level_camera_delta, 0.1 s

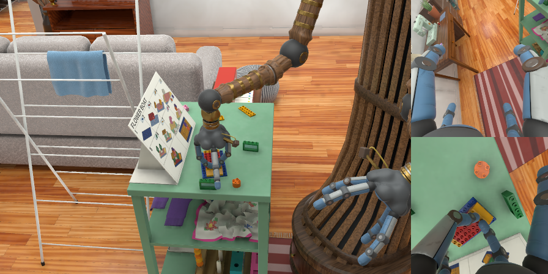R -41 1065 1347, 0 100 -1, -100 -1 -9, 4, tips 0 -13 177, 144 0 159, 0 10 175, -142 0 161. L 288 826 789, -76 65 -7, -16 -8 98, 195, tips 0 110 179, 110 0 179, 0 -110 179, -110 0 179. Base. Camera 1869, -4 57 82, 100 7 0

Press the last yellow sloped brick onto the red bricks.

R502513501500500500501t500502499i496500503m500499500r499500499 L499500500500500500500 B500500500
